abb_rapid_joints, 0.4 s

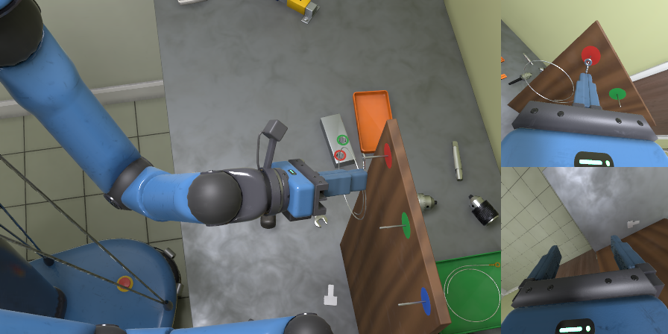R joints -15 31 78 0 -109 15, 592 -80 221, 0 0 -100, 0 100 0, 94. L joints -25 23 124 -49 -84 -114, 617 149 532, 86 43 -28, 50 -60 62, 0. Torso joints 766. Base. Camera 550 -280 1485, -9 40 -91, 98 21 0
T_ROB_R: MoveAbsJ [-14.9,30.8,78.0,0.0,-108.9,14.9], vmax, fine, tool0;
T_ROB_R: g_MoveTo 94.0;
T_ROB_L: MoveAbsJ [-25.2,22.9,123.5,-49.4,-84.3,-113.7], vmax, fine, tool0;
T_ROB_L: g_MoveTo 0.0;
Set_torso [765.8];
Set_base [0.0,0.0,0.0];

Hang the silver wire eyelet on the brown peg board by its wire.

T_ROB_L: MoveAbsJ [-23.4,23.6,121.2,-48.0,-82.4,-113.1], vmax, fine, tool0;
T_ROB_L: g_MoveTo 0.1;
Set_base [-0.2,0.1,0.0];
